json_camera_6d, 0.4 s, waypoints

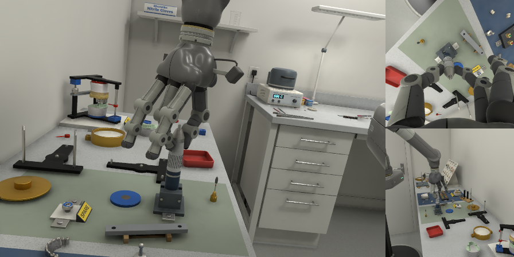R -29 19 593, -19 96 19, -60 4 -80, 18, tips 0 -23 175, 30 95 176, 0 18 177, -30 95 176. Camera 1181, 13 -96 -26
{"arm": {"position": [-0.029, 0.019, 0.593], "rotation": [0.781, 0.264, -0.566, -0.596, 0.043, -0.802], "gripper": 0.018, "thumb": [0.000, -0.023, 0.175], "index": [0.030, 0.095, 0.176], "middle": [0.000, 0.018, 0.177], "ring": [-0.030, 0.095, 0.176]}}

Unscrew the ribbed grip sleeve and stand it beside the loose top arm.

{"arm": {"position": [-0.028, 0.019, 0.592], "rotation": [0.985, 0.101, 0.138, 0.117, 0.191, -0.975], "gripper": 0.003, "thumb": [0.000, 0.002, 0.163], "index": [0.030, 0.095, 0.176], "middle": [0.000, -0.021, 0.155], "ring": [-0.030, 0.095, 0.176]}}
